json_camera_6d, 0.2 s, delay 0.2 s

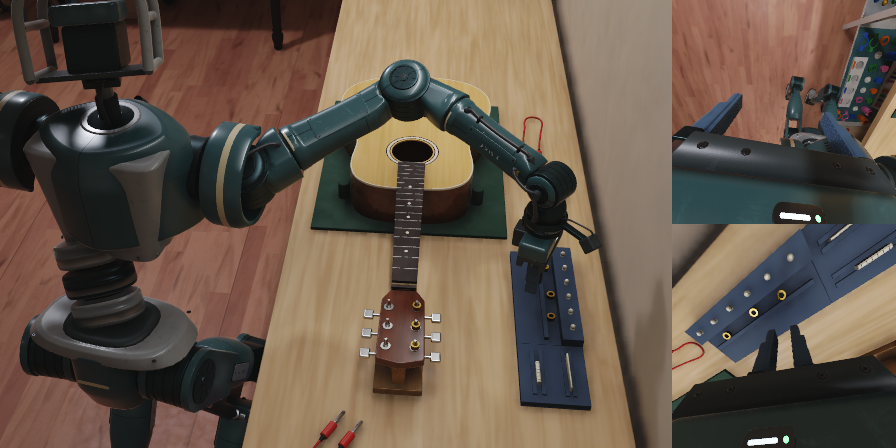R 342 99 1477, 2 77 64, -47 57 -67, 19. L -572 -406 1700, 2 76 65, 96 16 -23, 110. Base. Camera 1119, -2 -76 -65
{"right": {"position": [0.342, 0.099, 1.477], "rotation": [0.884, 0.287, -0.370, -0.468, 0.571, -0.674], "gripper": 0.019}, "left": {"position": [-0.572, -0.406, 1.700], "rotation": [0.278, -0.626, 0.729, 0.960, 0.162, -0.227], "gripper": 0.110}, "base": [0.000, 0.000, 0.000]}

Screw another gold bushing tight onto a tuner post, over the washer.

{"right": {"position": [0.382, 0.096, 1.513], "rotation": [0.992, 0.061, -0.113, -0.125, 0.639, -0.759], "gripper": 0.019}, "left": {"position": [-0.572, -0.406, 1.700], "rotation": [0.277, -0.626, 0.729, 0.960, 0.162, -0.227], "gripper": 0.110}, "base": [0.000, 0.000, 0.000]}
